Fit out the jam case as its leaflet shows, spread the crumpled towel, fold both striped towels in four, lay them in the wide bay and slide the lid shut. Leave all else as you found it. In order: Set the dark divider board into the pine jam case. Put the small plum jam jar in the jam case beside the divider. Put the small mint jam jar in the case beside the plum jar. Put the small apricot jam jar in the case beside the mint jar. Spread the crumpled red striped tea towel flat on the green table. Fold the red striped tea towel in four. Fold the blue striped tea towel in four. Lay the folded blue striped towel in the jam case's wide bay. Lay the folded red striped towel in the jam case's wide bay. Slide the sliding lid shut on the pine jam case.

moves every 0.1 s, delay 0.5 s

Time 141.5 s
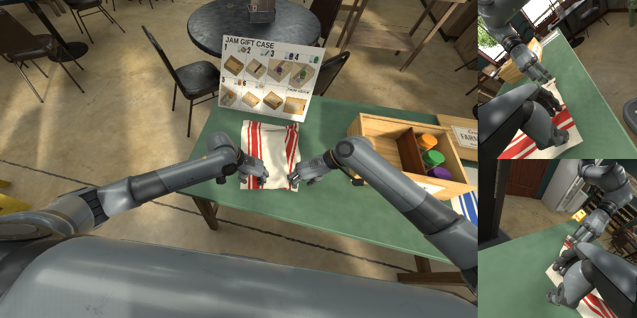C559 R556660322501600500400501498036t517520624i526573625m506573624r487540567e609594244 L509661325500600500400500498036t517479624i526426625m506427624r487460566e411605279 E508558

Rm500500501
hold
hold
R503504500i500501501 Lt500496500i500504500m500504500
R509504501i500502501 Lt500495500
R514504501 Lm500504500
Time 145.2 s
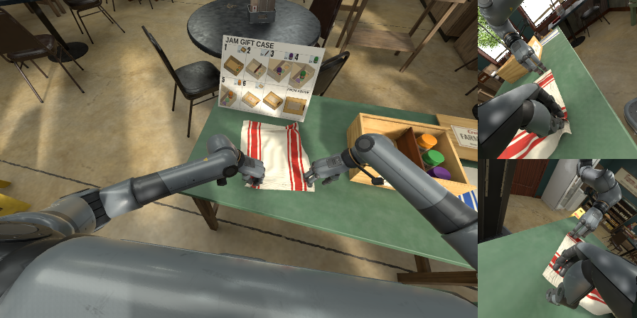C559 R569659323501600500400501500036t517521624i526574624m506572625r487540567e612591243 L510663325500600500400500498000t516458623i524445624m506448625r487460560e411606279 E508558

Lr500499499
hold
R500500500
hold
R498503501
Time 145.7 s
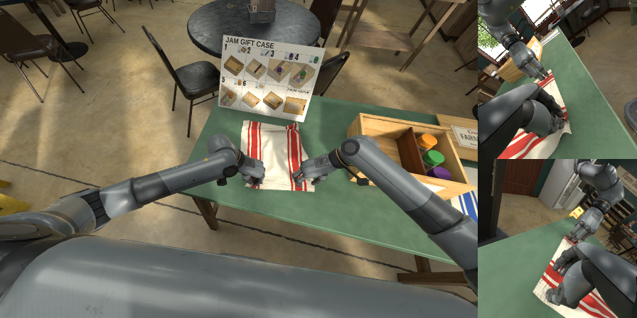C559 R561660324501600500400501502036t517521624i526573625m506573625r487540567e610593244 L510663325500600500400500498000t516458623i524445624m506448625r487458557e411606279 E508558

R497507501
R497508501
R498507500
R499506500
R500506500i500501500
hold
Ri500502500
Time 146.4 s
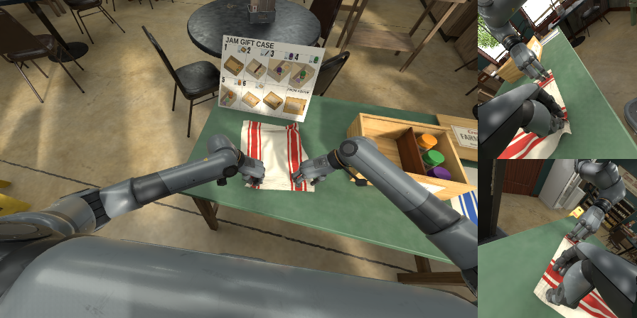C559 R560661324501600500400501503036t517521624i526573625m506573625r487540567e610594244 L510663325500600500400500498000t516458623i524445624m506448625r486458556e411606279 E508558

R501505500m500501500
hold
Ri500502500
hold
Rt500504500i500498500m500497500
R499505500t500505500i500497500m500496500
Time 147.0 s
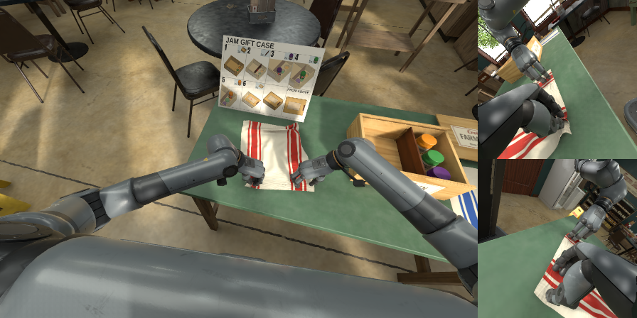C559 R560662324501600500400501502036t517520624i526572624m506573624r487540567e609595245 L510663325500600501400500498000t516458623i524445624m506448625r486458556e412606279 E508558

R498505500m500496500
R498505500t500506500i500497500m500495500
R498505500i500497500m500495500
R497504500t500506500i500497501m500495500
R497505500t501506500i500497501m500495500
R497505500t501506499i500496500m500495500
R497505500t501507499i500495500m500495500
R497504500i500495500m500495500
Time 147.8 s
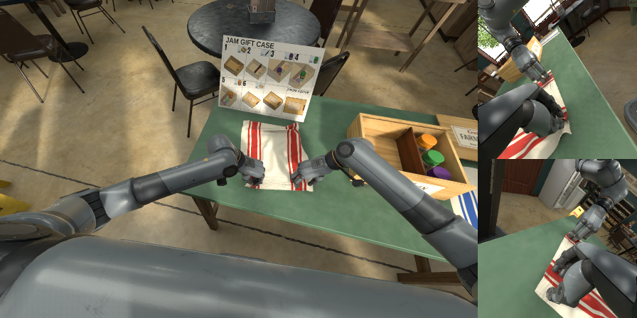C559 R559662324502600500400502502029t516523624i526569624m506569624r487540567e609595245 L510663325500600501400500498000t516458623i524445624m506448625r486458556e412606279 E508558

R497504500m500495500
R497504500t500504500i500496500m500495500
R497504500i500496500m500495500
R497505500t500504500i500496500m500495500
R497505500t500504500i500496500m500495500
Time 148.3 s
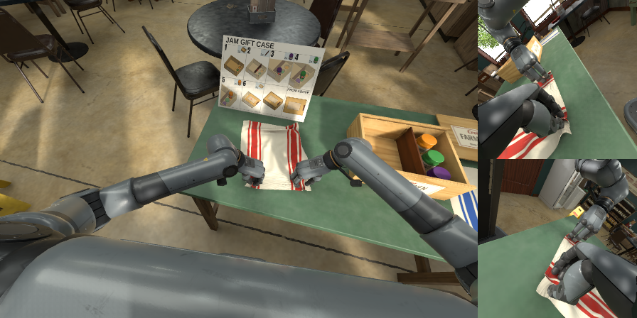C559 R558662324501600500400501502016t517529623i525562624m506561625r487540567e608595245 L510663325500600501400500498000t516458623i524445624m506448625r486458556e411606279 E508558

Rt500505500i500496500m500495500
R500504500t500501500i500496500m500495500
Ri500496500m500495500
Ri500495499m500498499
R501505500i500495499
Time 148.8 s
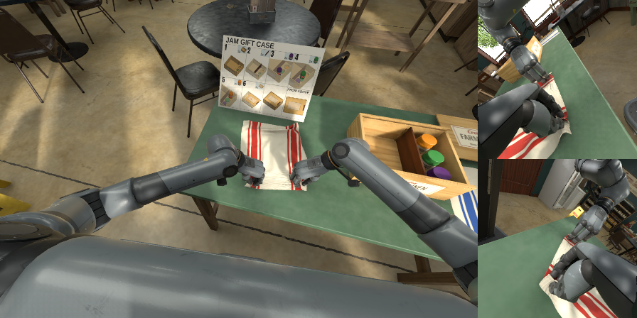C559 R556662324501600500400501502005t516533624i524556624m506554625r487540567e608596246 L510663325500600501400500498000t516458623i524445624m506448625r486458556e411606279 E508558

Rt501511497i500496498m500495497
Rt503523492i499490496m500489494r500500497
Rt505534485i499485493m500484491
Rt505535484i499484492m500484490r500500497
Rr500500497
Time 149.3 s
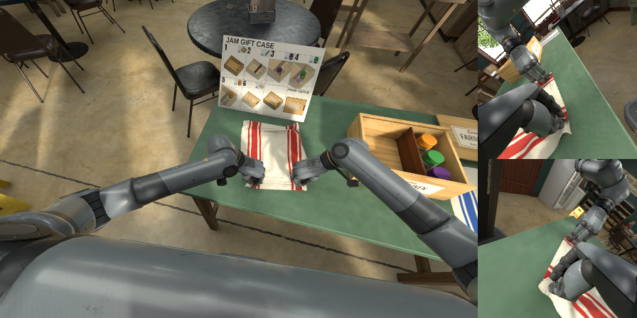C559 R555662324501600500400501502002t516533624i524552625m506550625r487540567e608596246 L510663325500600500400500498000t516458623i524445624m506448625r486458556e412606279 E508558

Ri499483492m500483490r500500497
Rr500500497
R501497504500501500500r500500497 L499497504500500501500
R502487509501502500500t505534484 L500486511501500501500
R503473516502503500500i499482492r500501497 L502472519502500500500
R503462521503504500500 L502462523503500500500
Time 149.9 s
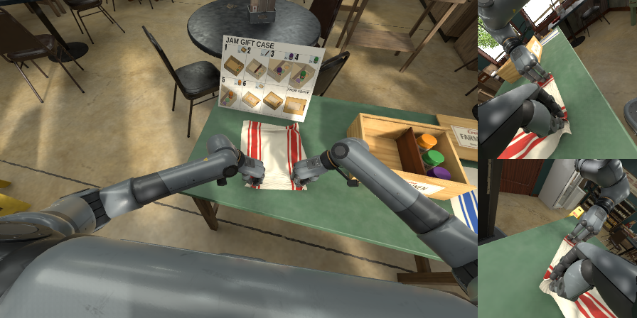C559 R555662324501600500400501502000t516536623i524552625m506549625r487540563e608596246 L510663325500600500400500498000t516458623i524445624m506448625r486458556e412606279 E508558

R503456523504504500500t505534484 L502456525504499500500
R504455524504504500500i498481492r500501499 L502454526504499500500
R504455525504504500500 L503455527503499500500
R503455526504504500500m500483489r500501499 L503456528503500500500
R504457528504504501500 L503457530504500499500
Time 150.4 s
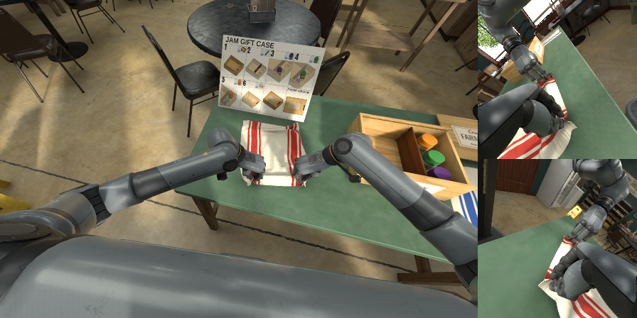C559 R556656327501600501400501505000t516536623i524552625m506549625r487541559e609594246 L510656329500600502400500498000t516458623i524445624m506448625r486458556e411604282 E508558

R504459530504504501500t505531485 L503458532505499499500
R504462532505504500500 L504461535505499499500
R505464535506505499500 L504464538506499499500
R504467538506505500500 L504467540506499499500
R504468539507504500500i499484492 L504468542507499499500
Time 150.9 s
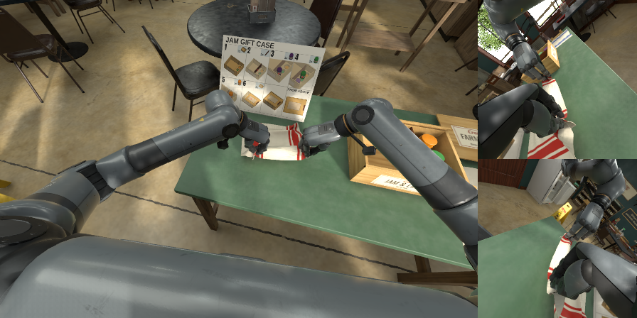C559 R557632341501600509401500512000t516540623i524548624m506549625r487542557e611588254 L511632343500600509400500497000t516458623i524445624m506448625r486458556e414596293 E508558

R505469540507504500500 L504469542507500499500
R505470540507504500500 L504469543507500499500
R505470540507504499500 L504470543507499499500
R505470540507505499500 L504469543507499499500
R505470540507505500500 L503469542507499499500
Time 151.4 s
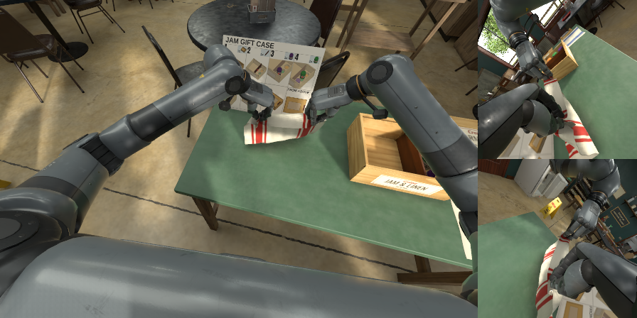C559 R560612359502598518402498520000t516540623i524548624m506549625r486542556e608582266 L514612363502598518400503496000t516458623i524445624m506448625r486458556e420587304 E508558

R505470539507504500500 L504469542507499499500
R505472535507504499500 L503473539506499499500
R504477530506504499500 L502477533506499499500
R503484522504503500500 L501483523
R502489514503502500500 L500489515503499500500
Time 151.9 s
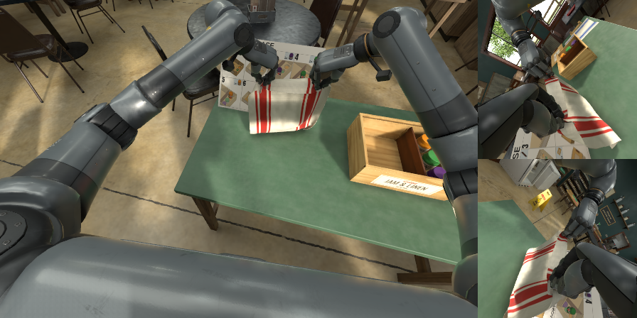C559 R562595381504596529404495527000t516540623i524548624m506549625r486542556e601574280 L516595386504595529400505496000t516458623i524445624m506448625r486458556e430575314 E508558

R502494507502501499500 L500495508
L499499504
L498500501501500500500
hold
L498502500
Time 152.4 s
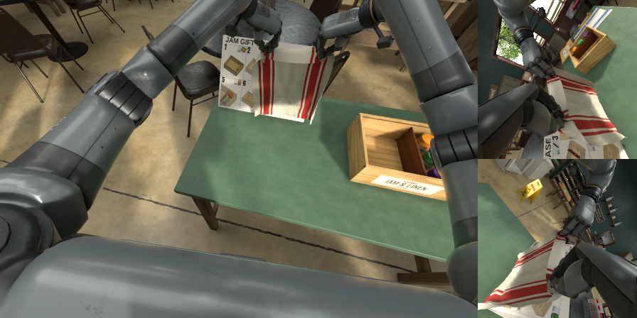C559 R564581398505592538406492532000t516540623i524548624m506549625r486542556e593564291 L518581404506592538400508496000t516458623i524445624m506448625r486458556e442562319 E508558

hold
hold
hold
hold
hold
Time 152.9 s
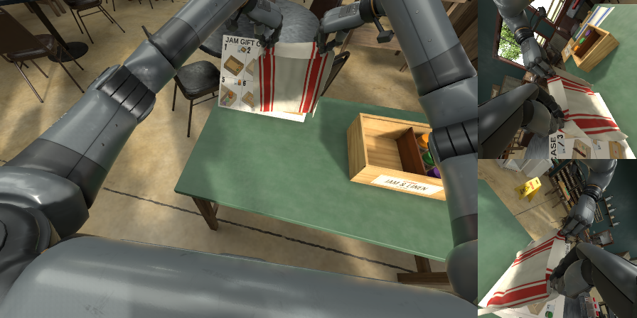C559 R564579400506592539406492533000t516540623i524548624m506549625r486542556e592563292 L519579406506592539400508496000t516458623i524445624m506448625r486458556e443561319 E508558

hold
hold
hold
hold
hold
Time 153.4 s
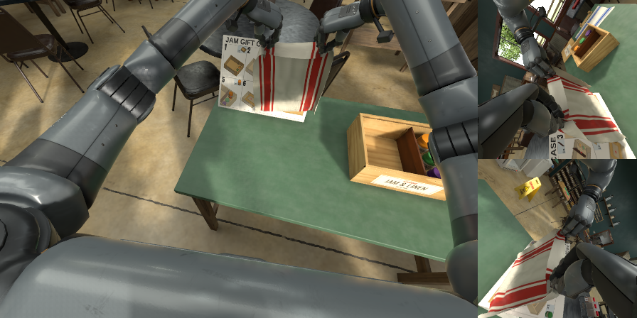C559 R564579400506592539406492533000t516540623i524548624m506549625r486542556e592563292 L519579406506592539400508496000t516458623i524445624m506448625r486458556e443561319 E508558

hold
hold
hold
hold
hold
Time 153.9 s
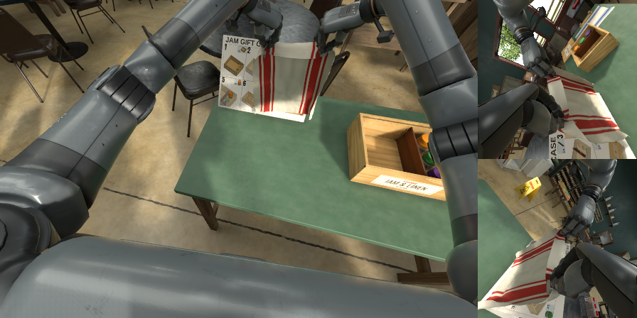C559 R564579400506592539406492533000t516540623i524548624m506549625r486542556e592563292 L519579406506592539400508496000t516458623i524445624m506448625r486458556e443561319 E508558

hold
hold
hold
hold
hold
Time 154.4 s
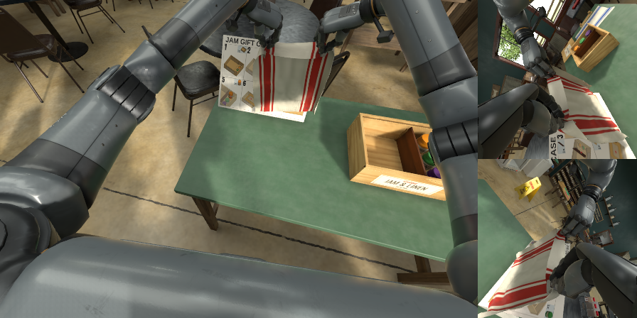C559 R564579400506592539406492533000t516540623i524548624m506549625r486542556e592563292 L519579406506592539400508496000t516458623i524445624m506448625r486458556e443561319 E508558

hold
hold
hold
hold
hold
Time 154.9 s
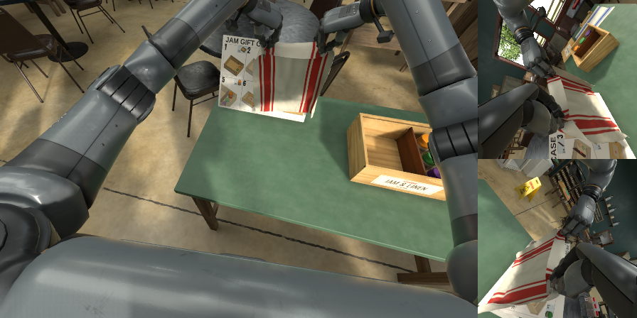C559 R564579400506592539406492533000t516540623i524548624m506549625r486542556e592563292 L519579406506592539400508496000t516458623i524445624m506448625r486458556e443561319 E508558

hold
hold
hold
hold
hold
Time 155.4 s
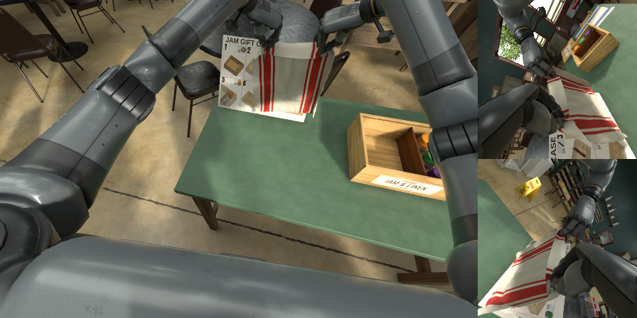C559 R564579400506592539406492533000t516540623i524548624m506549625r486542556e592563292 L519579406506592539400508496000t516458623i524445624m506448625r486458556e443561319 E508558

hold
hold
hold
R500501495496494497500 L498501496498504504500
R499501490492488493500 L498501491495508508500
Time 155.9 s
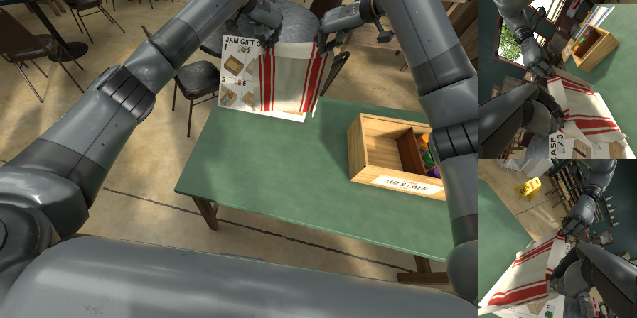C559 R564579400506592539406492533000t516540623i524548624m506549625r486542556e592563292 L519579406506592539400508496000t516458623i524445624m506448625r486458556e443561319 E508558

R497500486489484490500 L498501486492511512500
R497500484487482489500 L498500484491512513500
R497499486489484491500 L499499486492511511500
R498499490492488493500 L500500490494508507500
R498500495 L500500495497504504500
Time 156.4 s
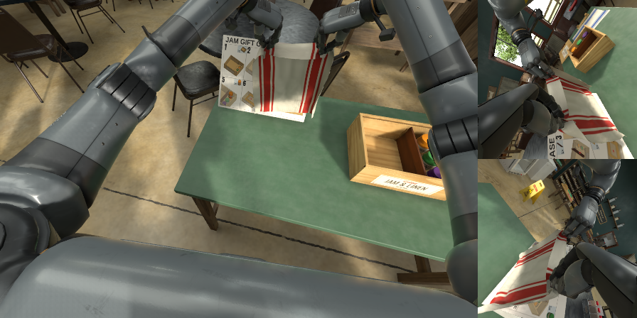C559 R564579399506593536404496527000t516540623i524548624m506549625r486542556e591562293 L518579405504593537400505500000t516458623i524445624m506448625r486458556e444560320 E508558

R499500498 L499500498
hold
hold
hold
hold
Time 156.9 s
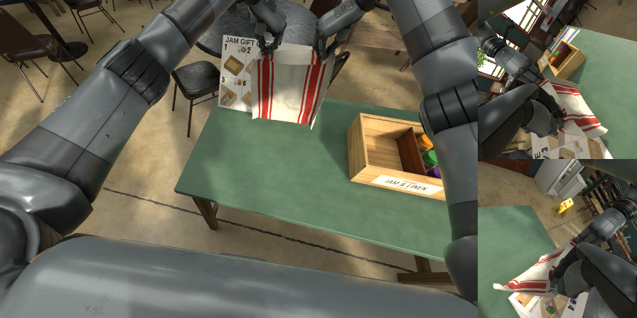C559 R563579392514597522401514500000t516540623i524548624m506549625r486542556e582551300 L518580398494597525402489518000t516458623i524445624m506448625r486458556e454550320 E508558

hold
hold
hold
hold
hold
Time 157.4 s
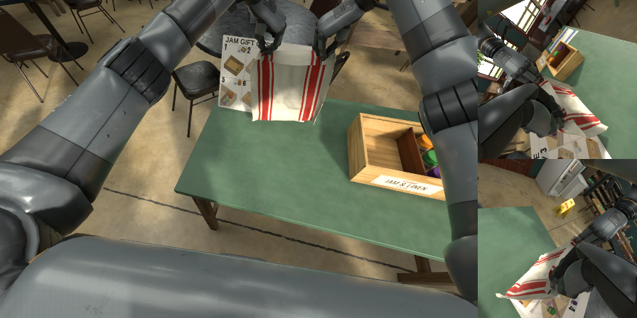C559 R563580392514597522401514500000t516540623i524548624m506549625r486542556e582551300 L518580398493597525403488519000t516458623i524445624m506448625r486458556e454550320 E508558

hold
hold
hold
hold
hold
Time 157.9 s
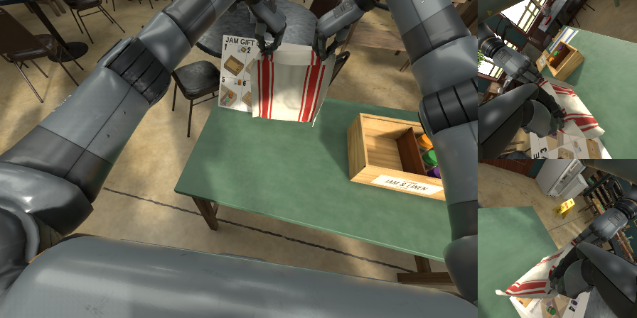C559 R563580392514597522401514500000t516540623i524548624m506549625r486542556e582551300 L518580398493597525403488519000t516458623i524445624m506448625r486458556e454550320 E508558

hold
hold
hold
hold
hold
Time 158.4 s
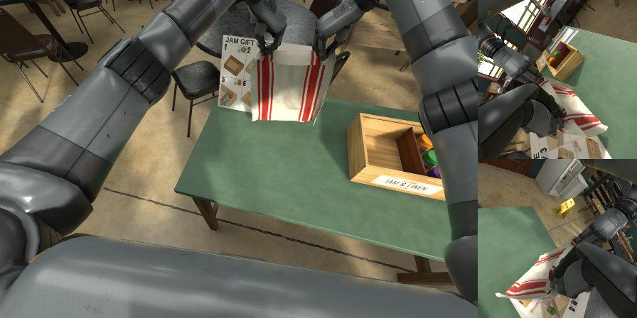C559 R563580392514597522401514500000t516540623i524548624m506549625r486542556e582551300 L518580398493597525403488519000t516458623i524445624m506448625r486458556e454550320 E508558

hold
hold
hold
hold
hold
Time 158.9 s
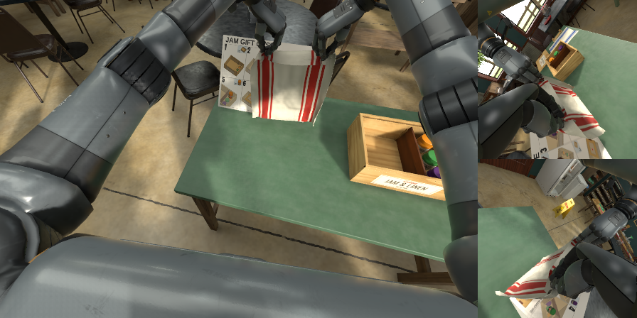C559 R563580392514597522401514500000t516540623i524548624m506549625r486542556e582551300 L518580398493597525403488519000t516458623i524445624m506448625r486458556e454550320 E508558

hold
hold
hold
hold
hold
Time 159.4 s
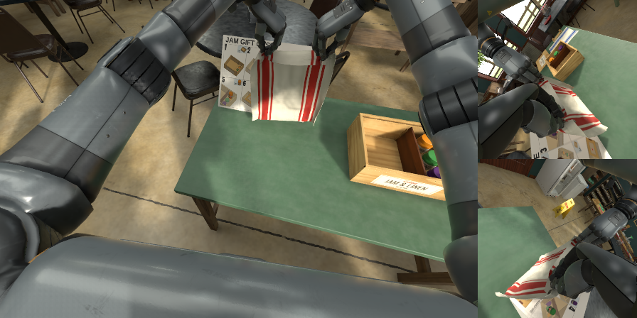C559 R563580392514597522401514500000t516540623i524548624m506549625r486542556e582551300 L518580398493597525403488519000t516458623i524445624m506448625r486458556e454550320 E508558

hold
hold
hold
hold
hold
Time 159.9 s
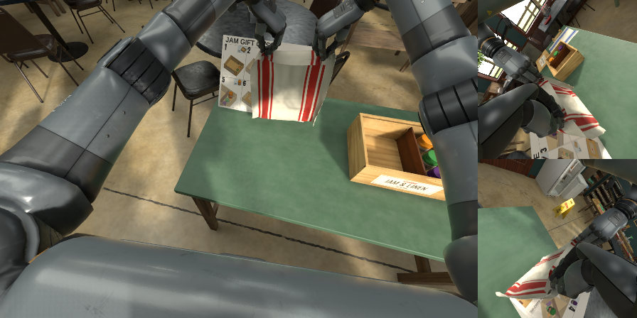C559 R563580392514597522401514500000t516540623i524548624m506549625r486542556e582551300 L518580398493597525403488519000t516458623i524445624m506448625r486458556e454550320 E508558

hold
R499512494497499500500 L499512494498500501500
R498526487495499500500 L498526487495500501500
R497538482493500500500 L497538482493500501500
R497542479492501500500e514525488 L497543479492500502500
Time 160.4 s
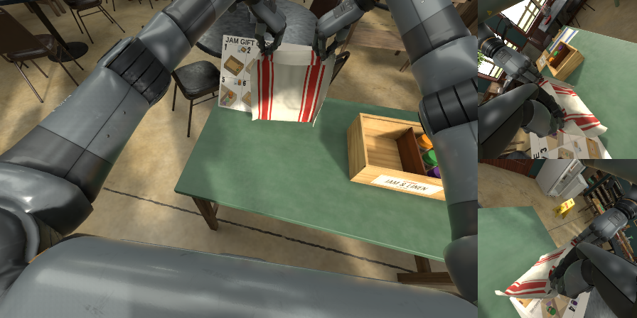C559 R563580392514597522401514500000t516540623i524548624m506549625r486542556e582551300 L518580398493597525403488519000t516458623i524445624m506448625r486458556e454550320 E508558

R497544476492500500500 L497545476492500502500
R497543475492500501500 L496544475492500502500
R496542472492500501500 L495541472493500502500
R496539469493500500500 L495539469493500502500e481525492
R496535465494500500500 L495536466494500502500
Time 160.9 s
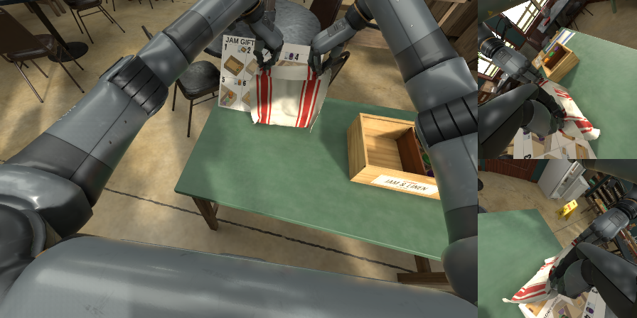C559 R562592386514598514401514499000t516540623i524548624m506549625r486542556e585558298 L517592392491598518403488519000t516458623i524445624m506448626r486458556e451557320 E508558

R495533463494500500500 L495534463494500501500
R495532462494500500500 L494532461494500501500
R494532461494500500500 L494532461494500502500
R494532462494500500500 L494532462495500502500
R494533462494500500500e512514475 L494533462495500502500
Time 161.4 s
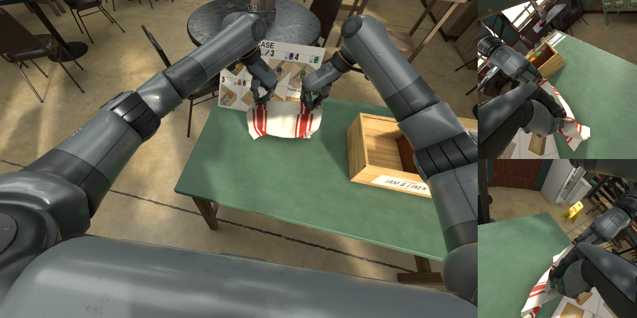C559 R560614370514599501401514497000t516540623i524548624m506549625r486542556e592571289 L514614377487599505403486521000t516458623i524445624m506448626r486458556e443572316 E508558

R495532461495500500500 L494532462494500502500
R495530460495500500500 L494531461494500501500
R494528459495500500500 L494529459495500501500
R494526457495500500500 L493526457496500501500
R494523456496500500500 L493523456497500501500
